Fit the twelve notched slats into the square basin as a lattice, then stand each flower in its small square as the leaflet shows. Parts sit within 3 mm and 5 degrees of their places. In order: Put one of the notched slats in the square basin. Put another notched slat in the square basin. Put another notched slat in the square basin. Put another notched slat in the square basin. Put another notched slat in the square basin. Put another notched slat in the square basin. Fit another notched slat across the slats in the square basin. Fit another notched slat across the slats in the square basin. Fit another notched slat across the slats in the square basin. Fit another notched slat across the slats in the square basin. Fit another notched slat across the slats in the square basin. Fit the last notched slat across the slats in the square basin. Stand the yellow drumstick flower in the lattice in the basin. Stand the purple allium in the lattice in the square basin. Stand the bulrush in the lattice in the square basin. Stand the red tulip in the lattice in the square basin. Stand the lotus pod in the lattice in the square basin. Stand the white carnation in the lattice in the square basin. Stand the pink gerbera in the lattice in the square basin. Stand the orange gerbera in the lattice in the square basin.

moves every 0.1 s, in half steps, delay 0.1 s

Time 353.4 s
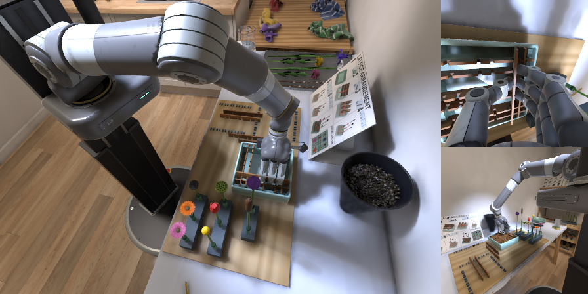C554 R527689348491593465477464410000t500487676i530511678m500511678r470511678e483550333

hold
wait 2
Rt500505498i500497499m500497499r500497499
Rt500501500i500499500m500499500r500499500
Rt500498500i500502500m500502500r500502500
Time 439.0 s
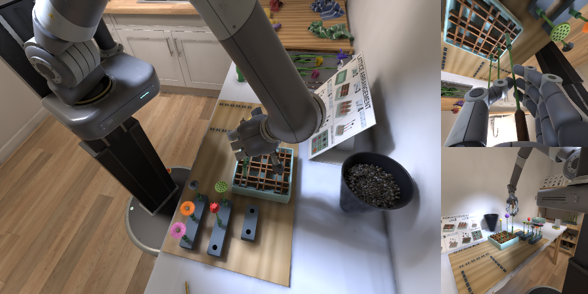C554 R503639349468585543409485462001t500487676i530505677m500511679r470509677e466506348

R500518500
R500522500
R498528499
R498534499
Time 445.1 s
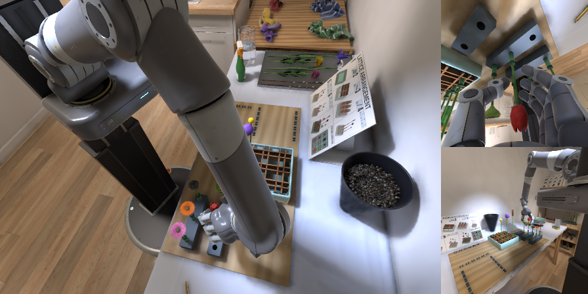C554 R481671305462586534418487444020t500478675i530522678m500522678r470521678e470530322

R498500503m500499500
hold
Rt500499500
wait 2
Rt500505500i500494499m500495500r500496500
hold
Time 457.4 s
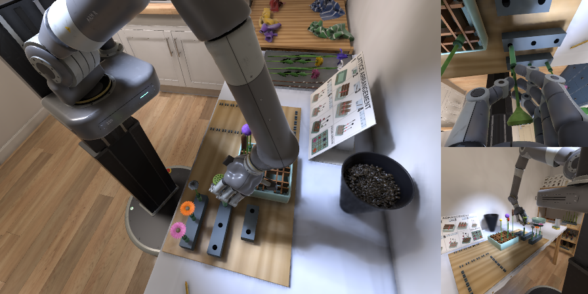C554 R484664326449586506467486407002t500489676i530509677m500514678r470505677e476520345

hold
hold
hold
R513492498500496500500
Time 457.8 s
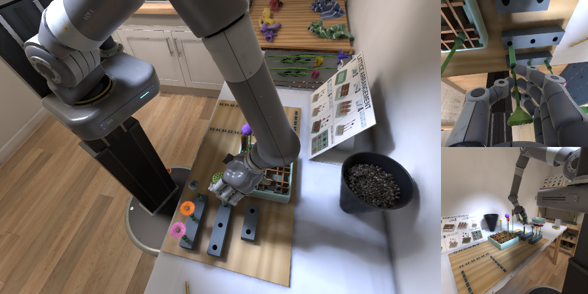C554 R484662326448585506467486407001t500489676i530509677m500514679r470505677e475519345

R529484499500492500500
R547474500500488500500
R561464499500484500500
R576456497500480500500
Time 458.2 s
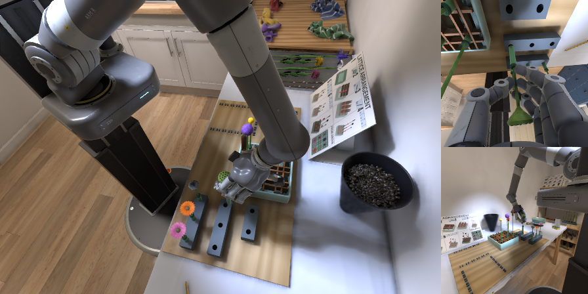C554 R490659325448585503472487405001t500489676i530509677m500514679r470505677e475518347

R584452499499478502500
R588452504499476502500
R589454511502474501500
R585460525502468501500
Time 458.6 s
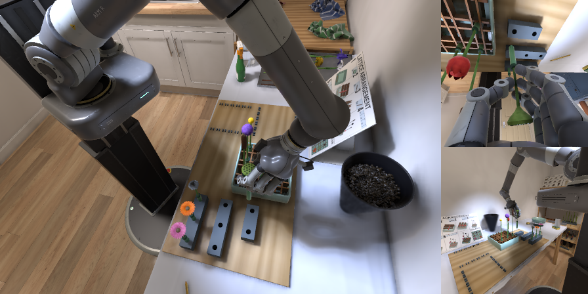C554 R508649325448585494488486402001t500489676i530509677m500514679r470505677e478520352

R581468544499462502500
R572478567499458502500
R561488581500454500500
R544500590500456500500
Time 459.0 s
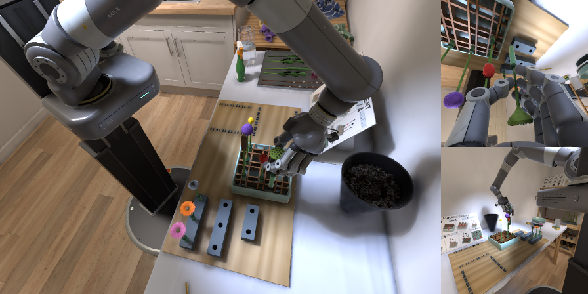C554 R527641334451585481516487402001t500489676i530509677m500514679r470505677e482524361

R528510594500460500500
R506524595500464500500
R490532594500470500500e497498547
R479536593500476500500
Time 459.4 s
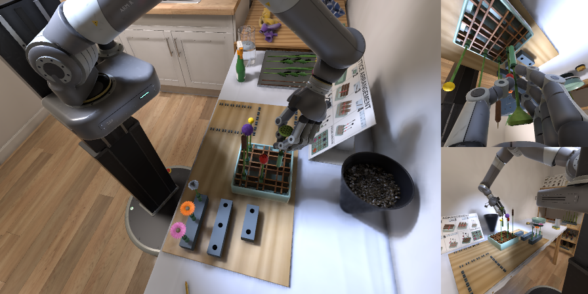C554 R533643354459585467546487412001t500489676i530509677m500514679r470505677e483525375

R476538591500478500500
R478538580500478500500
R482534566500482500500
R488528539503490499500
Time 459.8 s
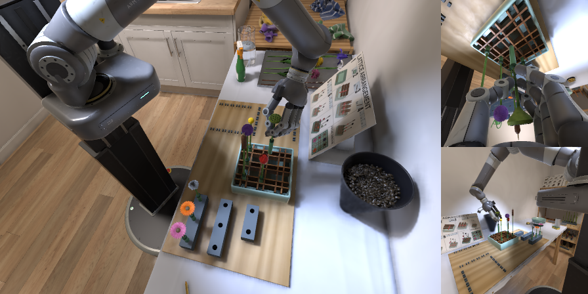C554 R529652374465584459561487422001t500489676i530509677m500514679r470505677e483526386

R494522517503496499500
R497514505
R499506502
hold
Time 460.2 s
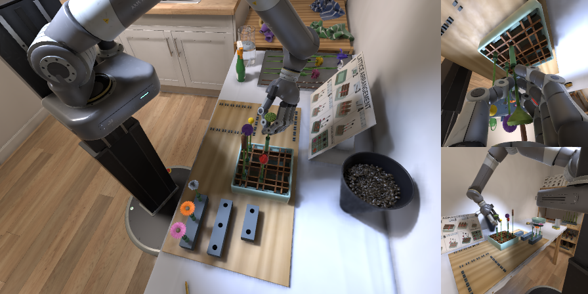C554 R527657379467585458565488425001t500489676i530509677m500514679r470505677e483528389

R501500498
hold
hold
R500508500
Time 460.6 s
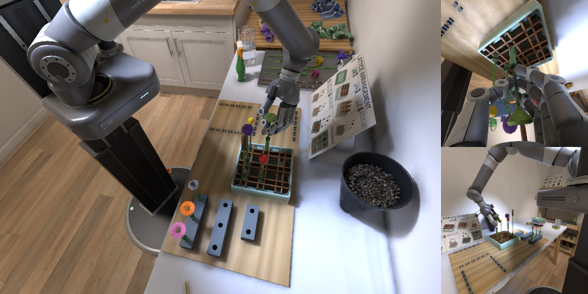C554 R527657379467585458565488425001t500489676i530509677m500514679r470505677e483528389

R500518500497498501500
R500522500
R499524502
R497530501t500504498m500493497
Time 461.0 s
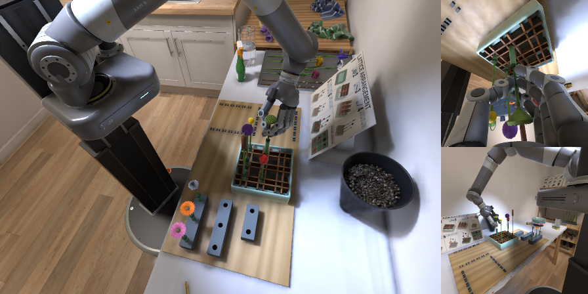C554 R528661379467584457565487425001t500489676i530509677m500514679r470505677e485532390

R498536499
R500542500
R500544500
R498534499
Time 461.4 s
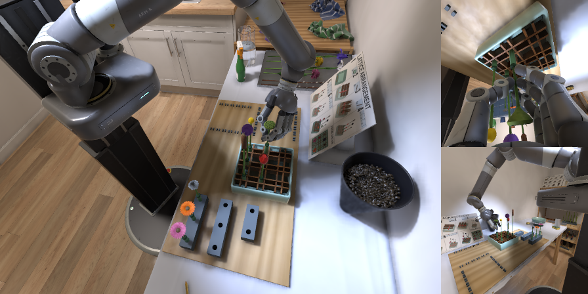C554 R527668379467584457565487425001t500488676i530509677m500513678r470505677e486537391

R500520500
R500510500
hold
hold
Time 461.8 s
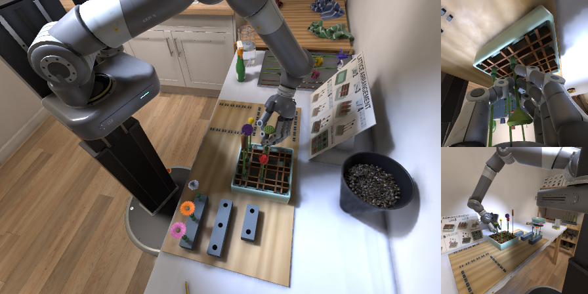C554 R527674379467584457565487425001t500488676i530509677m500513678r470505677e488541391

R500500500
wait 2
Rt500503499m500495498
Rt500501500m500498500
Rt500499500i500501500m500501500r500501500
Rt500498500i500503500m500502500r500503500
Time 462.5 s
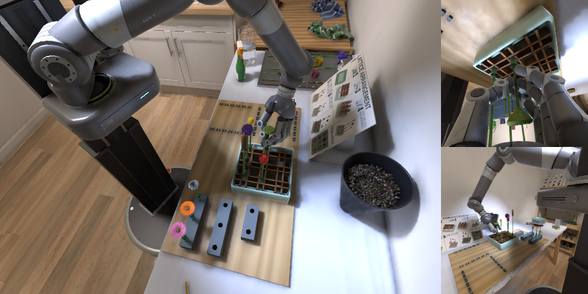C554 R527674380467584457565487425002t500488676i530509677m500514679r470505677e488541391

Rt500496499i500504500m500503499r500504500
Rt500495499i500505500m500504499r500505500
Rt500488500i500513501m500511500r500515501
Rt500487500i500513501m500511500r500517501
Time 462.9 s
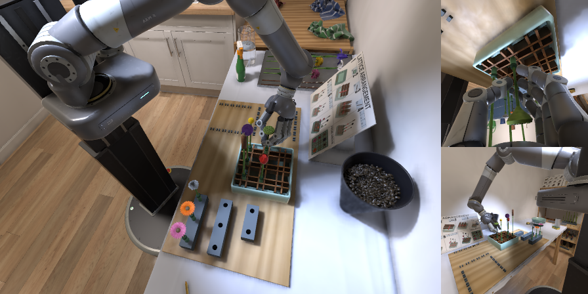C554 R527674380467584457565487425009t500484675i530513677m500517678r470509677e488541391

Ri500511501m500508500
Rm500503500r500508501
Rt500497500
hold
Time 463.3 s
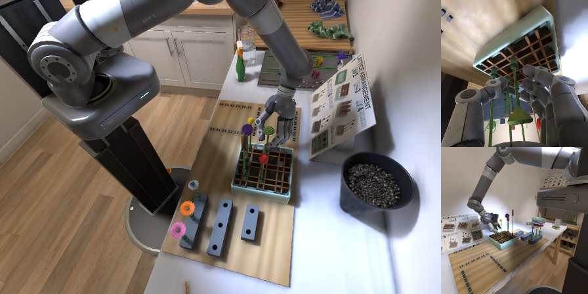C554 R527674380467584457565487425030t500473676i530525678m500526678r470525678e488541391

R502500501i500501500r500501500
R512500507
R521500515
R529500522
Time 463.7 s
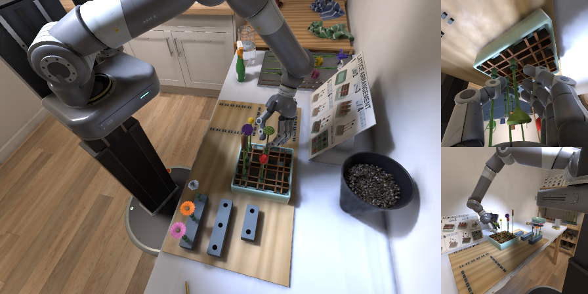C554 R529674381467584457565487425031t500472676i530526678m500526678r470526678e488542391

R534500525
R540500531
R537502536
R498510550
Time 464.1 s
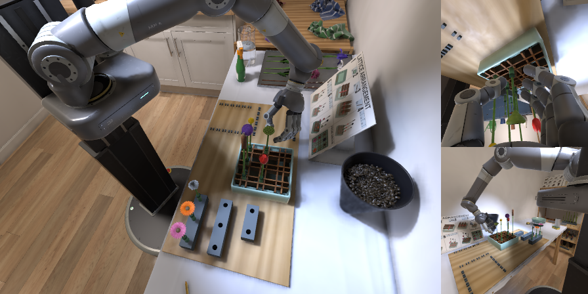C554 R537674387467584457565487425031t500472676i530526678m500526678r470526678e489549395

R454518561499498502500e491496527
R424518564497496501500
R412520561499496502500
R408522557
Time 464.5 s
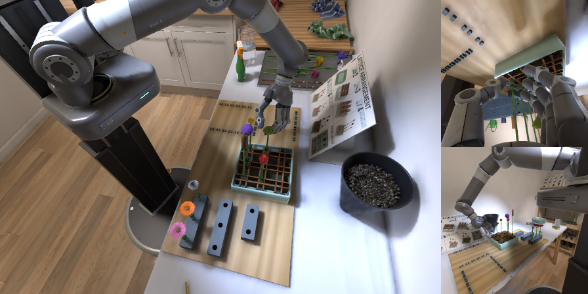C554 R526678400467583455567487427031t500472676i530526678m500526678r470526678e487549401

R408520552499498502500
R400514538498496503500
R395508519498496503500
R399498486498496503500e484456504
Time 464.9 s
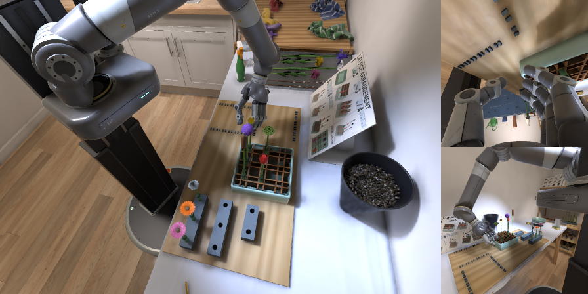C554 R505682410467582453569487429031t500472676i530526678m500526678r470526678e483544409

R406488458498494503500e487448487
R421480434500494504500
R434474419498496503500
R444472411497496505500
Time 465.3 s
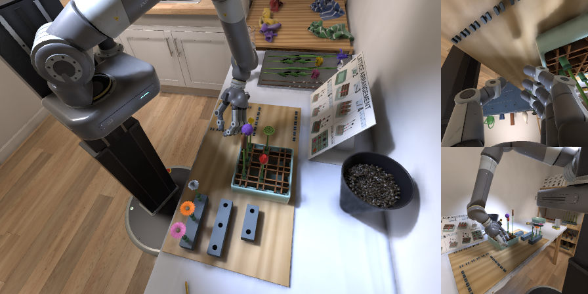C554 R485679399468581451572488432031t500472676i530526678m500526678r470526678e480533408

R447472410497496505500
R449470406498496503500
R449470406498496503500
R452478406496496502500
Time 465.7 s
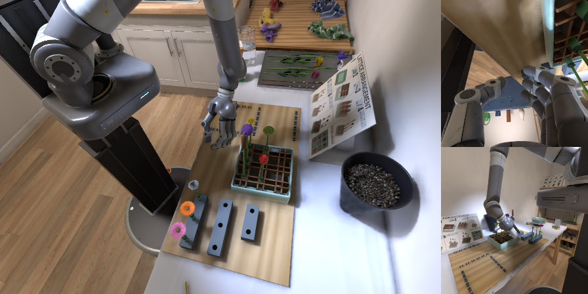C554 R473673379468580449575489435031t500472676i530526678m500526678r470526678e477523401

R458488403495496504500e500484469
R473508402497494505500
R490528403497494505500
R509546419496496502500
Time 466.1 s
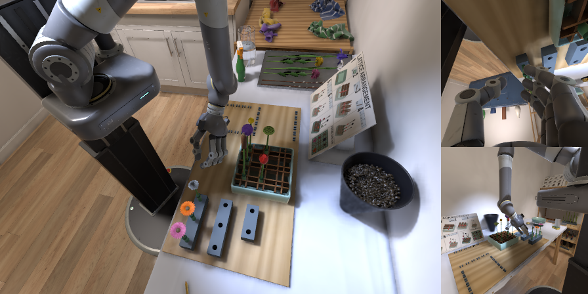C554 R466672357467578446578490438031t500472676i530526678m500526678r470526678e477519395

R522554441496496502500
R521544461
R515528479498496499500
R510514492
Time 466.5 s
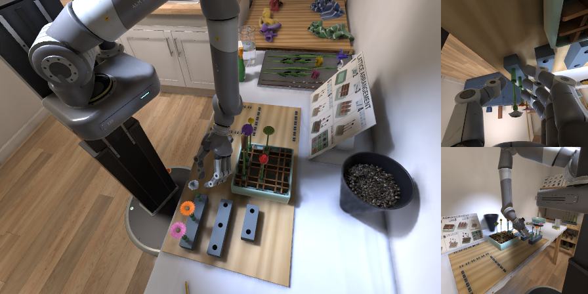C554 R469682345467576444579490440031t500472676i530526678m500526678r470526678e484531391

hold
R502502501500500500500
R500500500
hold
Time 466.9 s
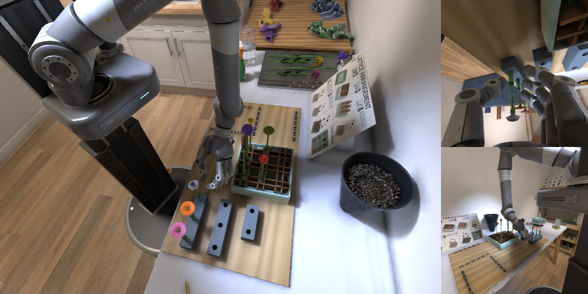C554 R470683344467576443580490440031t500472676i530526678m500526678r470526678e485533392

hold
R491500492t500504500i500496500m500496500r500496500
R481500484t500505500i500495500m500495500r500495500
R474500477t500501500i500499500m500499500r500499500
R471500471501500498500t500503499i500498499m500498499r500498499
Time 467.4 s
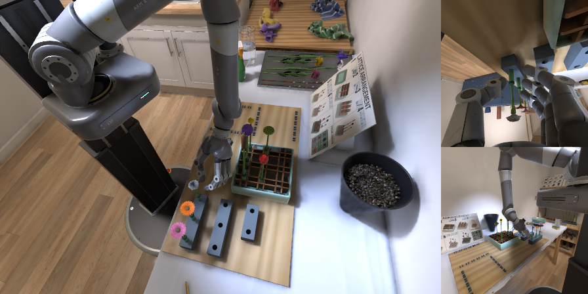C554 R467683342468576443580490441024t500475676i530523678m500523678r470522678e485533392

R471500466t500502500i500498500m500498500r500499500
R470500468t500503500r500498500
R476500474t500506498i500496499m500497499r500497499
R485500482t500508498i500495499m500496499r500495499
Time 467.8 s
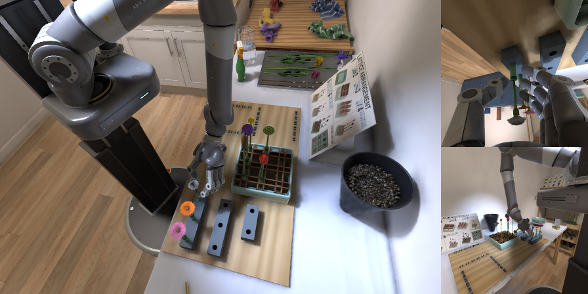C554 R461683336468576444580489440021t500477675i530521678m500522678r470522678e485533392

R492498490t500499500i500501500m500500501r500500501
R496500495i500502501m500501501r500501501
Rt500495502
R500500500r500501500
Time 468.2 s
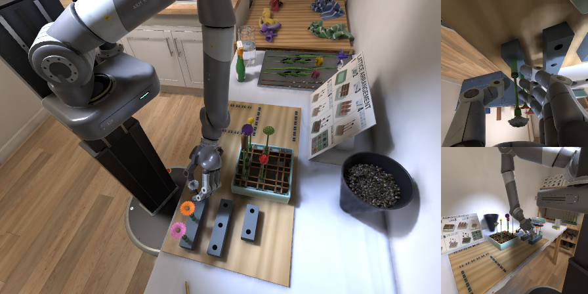C554 R459683333468576444580489440017t500479675i530520678m500520678r470520678e485534392

Rt500499501
hold
Rt500504500i500496500m500495500r500496500
Rt500505500i500495500r500495500
Rt500505500i500495500m500495500r500495500
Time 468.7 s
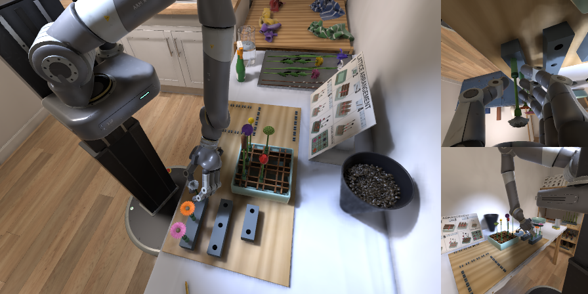C554 R459684333468576444580489441017t500478676i530520678m500519678r470519678e485534392

Rt500505500i500495500m500494500r500495500
Rt500505500i500495500m500495500r500495500
Rt500505500i500495500m500495500r500495500
Rt500505500i500494500m500494500r500495500
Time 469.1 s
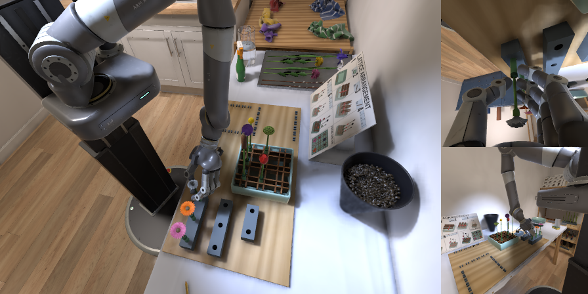C554 R459684333468576444580489440005t500484676i530514678m500513678r470513678e485534392

Rt500505500i500494500m500494500r500495500
R500498500t500502499i500499499m500498499r500499499
R500486500t500504498i500500499m500497498r500499499
R498470499t500505497i500500499e490468485
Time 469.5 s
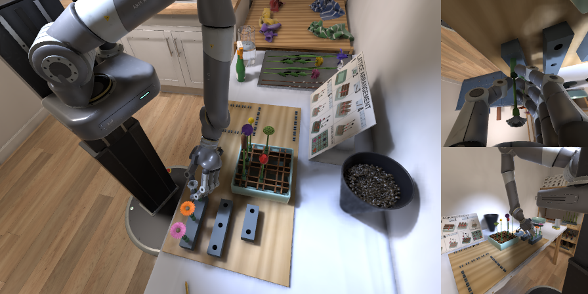C554 R459683333468576444580489441002t500486676i530509678m500512679r470509678e485534392

R498454499t500506498i500498500m500495498r500498500e482452483
R500448500m500494498
R500456500t500504499
R498468499
